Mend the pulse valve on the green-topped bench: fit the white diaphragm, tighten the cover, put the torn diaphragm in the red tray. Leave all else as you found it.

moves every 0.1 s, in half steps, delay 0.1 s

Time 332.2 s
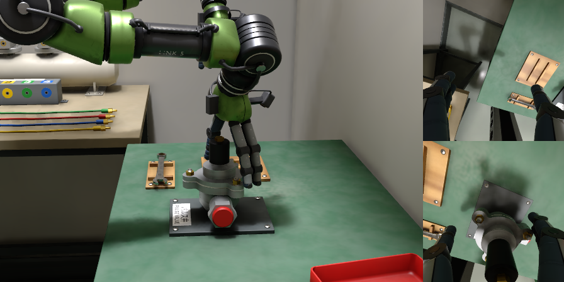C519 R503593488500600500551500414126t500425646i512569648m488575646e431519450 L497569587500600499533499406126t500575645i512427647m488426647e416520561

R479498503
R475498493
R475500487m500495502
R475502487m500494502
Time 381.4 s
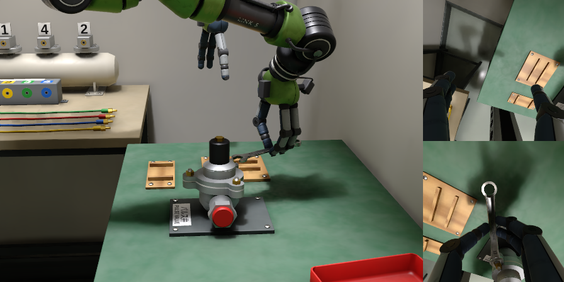C519 R525592511495600496562500421007t500486645i512511646m488510646e466500468 L497569587500600499533499406126t500575645i512427647m488426647e416520561

Rt500521490i500485493
R493498492
R492498494
R492498494
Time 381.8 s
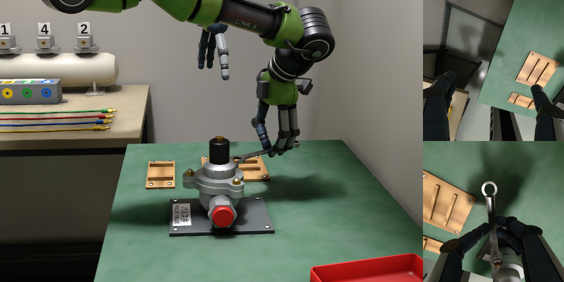C519 R525592510495600496562500421007t500486645i512511646m488510646e465502467 L497569587500600499533499406126t500575645i512427647m488426647e416520561

R492498494
R492496494
R491496492
R491498492
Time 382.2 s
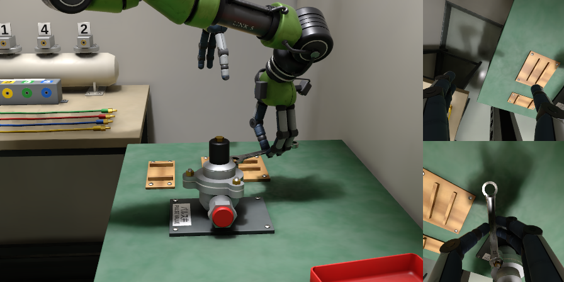C519 R524592509496600496562500421007t500486645i512511646m488510646e463503466 L497569587500600499533499406126t500575645i512427647m488426647e416520561

R489500491
R492498491
R492498491
hold
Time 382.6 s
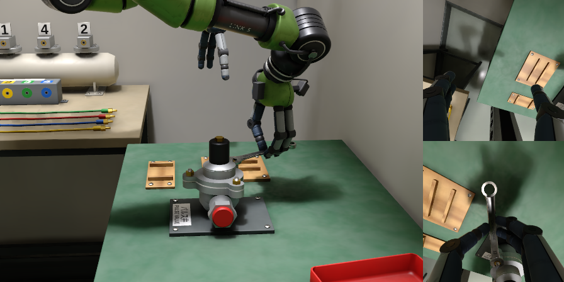C519 R522592508495600496562500421007t500486645i512511646m488510646e461504465 L497569587500600499533499406126t500575645i512427647m488426647e416520561

hold
hold
hold
hold
